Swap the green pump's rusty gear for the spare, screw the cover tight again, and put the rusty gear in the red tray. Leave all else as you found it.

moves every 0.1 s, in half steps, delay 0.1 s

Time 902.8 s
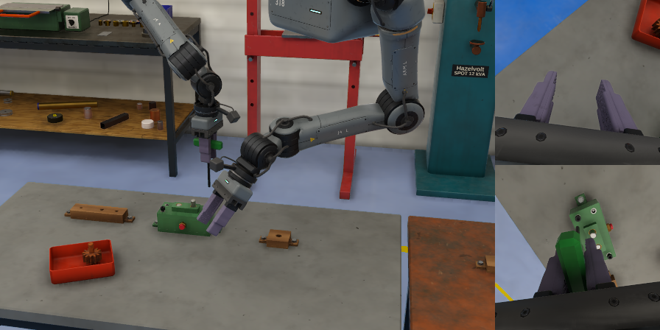C524 R473690682500600500460500408022e424583726 L475700605443578473458500591052e591639641

hold
hold
R500508500
R499514497
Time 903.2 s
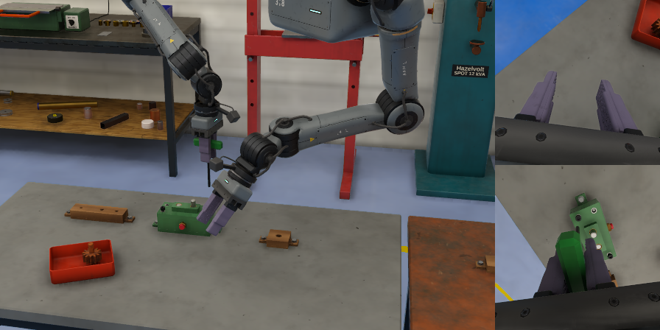C524 R473690682500600500460500408022e424583727 L475699605443578473458500591052e591639641

R499516497
R499516497
hold
R501502498
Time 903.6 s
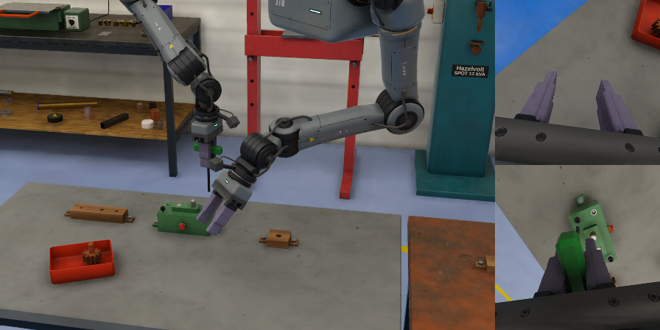C524 R472694682500600500460500408022e425585726 L475699605443577473458500591052e591639641

hold
hold
R500508500500502500500
R499518502
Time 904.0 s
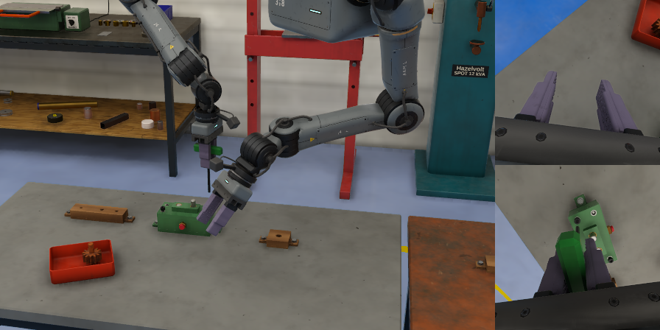C524 R473694682500600500460500409022e425585726 L475699605443577473458500591052e591639641

R500526500500502500500
R500532500500504500500
R500528500
R499520502500502500500
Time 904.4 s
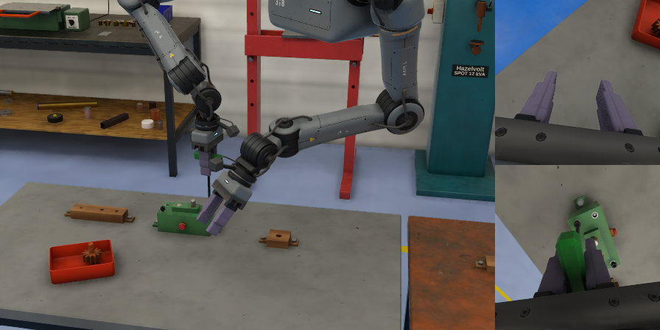C524 R473701682500600500457500409022e426588725 L475699605443578473458500591052e591639641

R500510500
hold
R500500500
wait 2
R500502500
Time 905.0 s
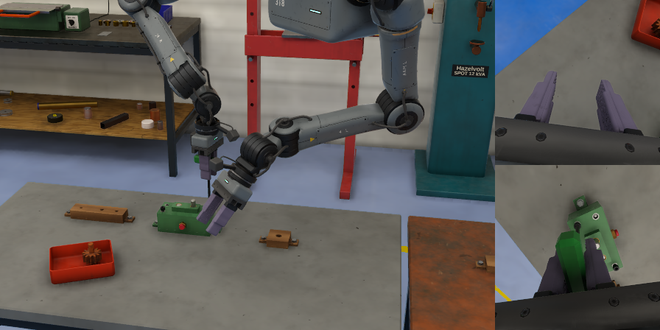C524 R473703682500600500457500410022e426590725 L475699605443577473458500591052e591639641

R500504500
R500506500
R500506500
R500506500
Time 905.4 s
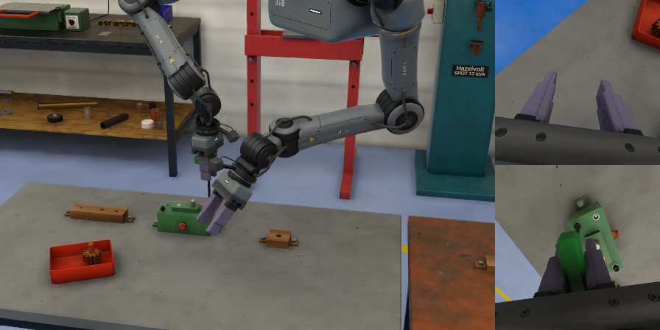C524 R473704682500600500457500410022e426591725 L475699605443577473458500591052e591639641

R500506500
hold
hold
R500504500500510500500
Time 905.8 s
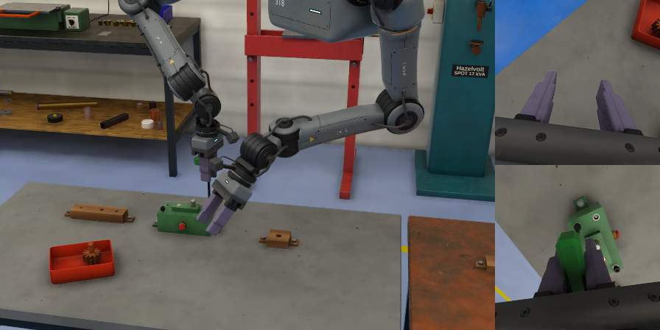C524 R472704682500600500457500410022e427591725 L475699605443577473458500591052e591639641

R500502500500522500500
R500502500500536500500
R500502500500546500500
R500502500500550500500
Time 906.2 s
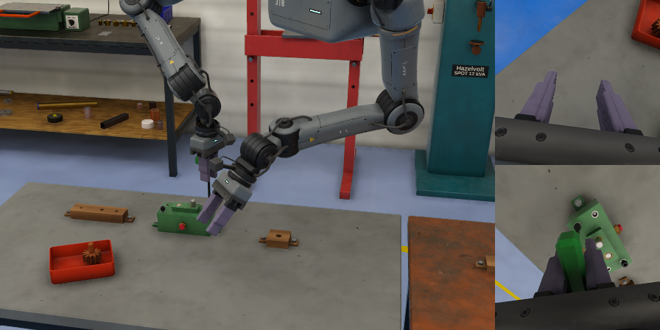C524 R472704682500600500439500421022e427592726 L475699605443577473458500591052e591639641

R500500500500550500500
R500498500500550500500
R500498500500550500500
R500498500500548500500
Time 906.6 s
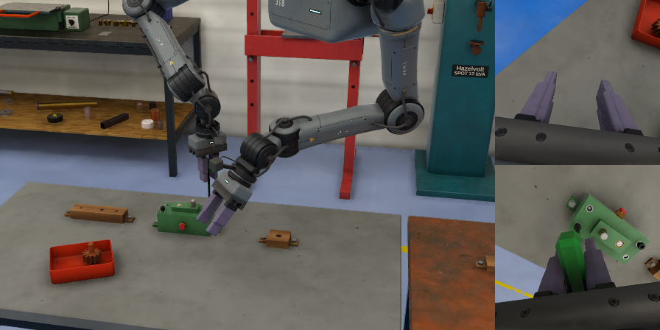C524 R472705682500600500414500450022e429594729 L475699605443577473458500591052e591639641

R500500500498548499500
R500500500500550500500e504504509
R500500500500548500500
R500500500500538500500
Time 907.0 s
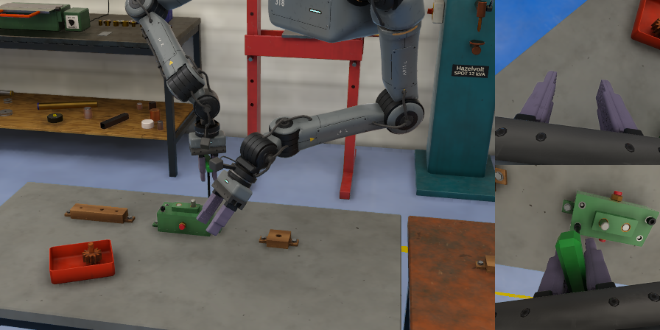C524 R472705682500600500401500485022e430596732 L475699605443578473458500591052e591639641

R500498500500524500500
R500498500500502500500
R500498500500482500500
R500500500500484500500
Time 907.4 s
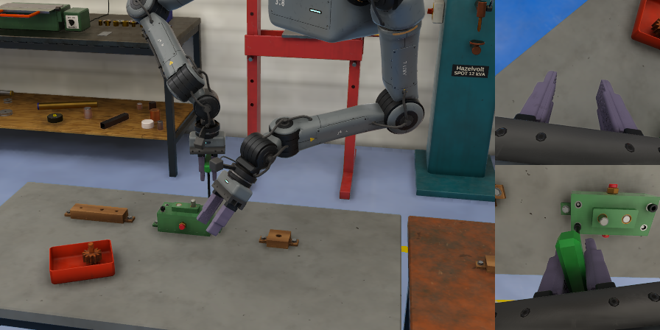C524 R472705682500600500400500496022e431597733 L475699605443577473458500591052e591639640

hold
R500502500
hold
hold
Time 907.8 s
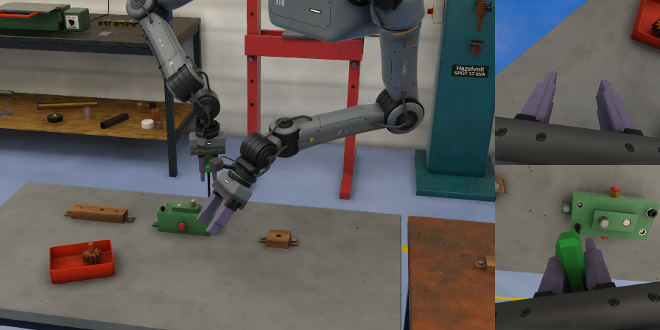C524 R472705682500600500400500491022e430596732 L475699605443577473458500591052e591639640

hold
R500500500500520500500
R500500500500546500500
R500500500500570500500
R500500500500588500500
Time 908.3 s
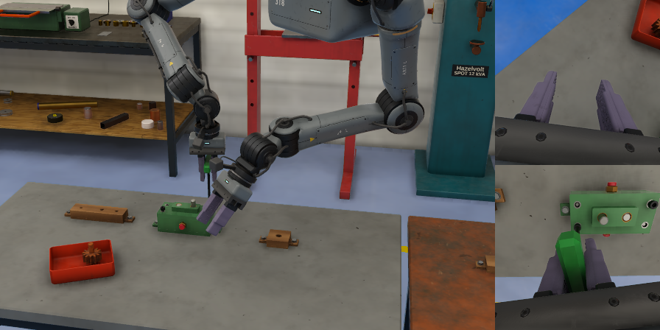C524 R472705682500600500400500508022e431597733 L475699605443577473458500591052e591639640

R500500500500598500500e510512515
R500500500500600500500
R500500500500598500500
R500500500500598500500
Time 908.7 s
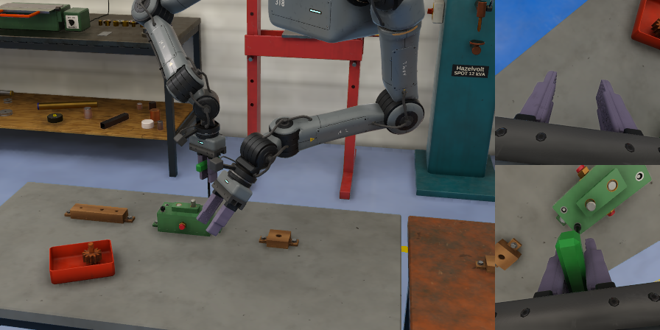C524 R472705682500600500431500572022e434600737 L475699605443577473458500591052e591639641

R498500499500598500500
R498500499500600500500
R500500500499600502500e511510513
R500500500499598502500
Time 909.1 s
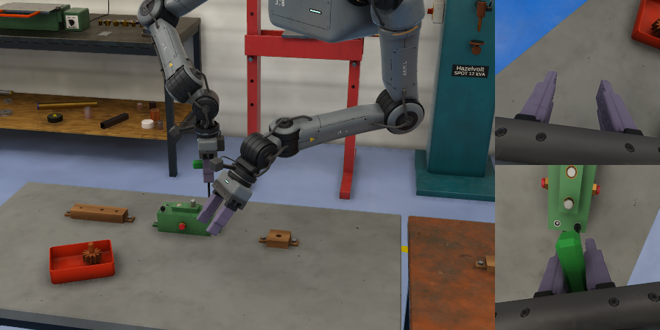C524 R472705682500600500500500600022e437604741 L475699605443578473458500591052e591639641

R498500499500598500500
R498500499500600500500
R500500500500600500500
R500500500499598502500e512508512
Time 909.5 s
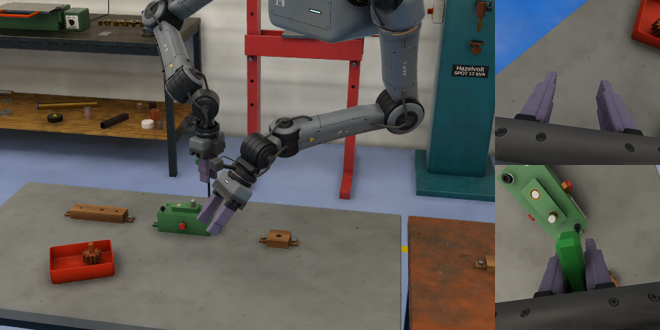C524 R472705682500600500569500572022e440607744 L475699605443578473458500591052e591639641

R500500500500598500500
R498500499500600500500
R500500500500600500500
R500500500499598502500
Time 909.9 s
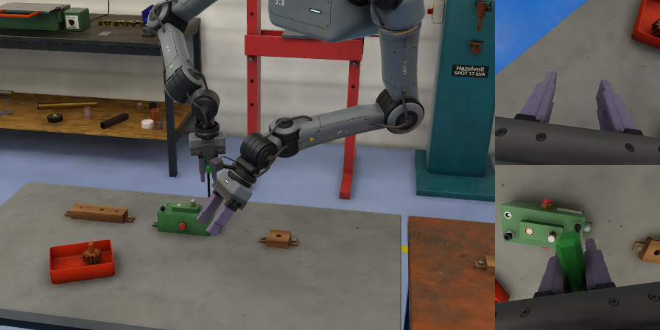C524 R472705682500600500600500505022e443609746 L475699605443578473458500591052e591639640

R500500500500598500500e511510509
R500500500500596500500
R500500500500578500500
R500498500500556500500
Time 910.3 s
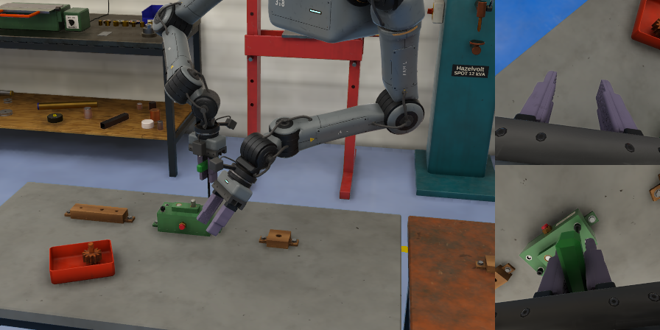C524 R472705682500600500576500435022e446612749 L475699605443577473458500591052e591639641

R500494500500530500500
R500490500500504500500
R500490500500478500500
R498494499500454500500
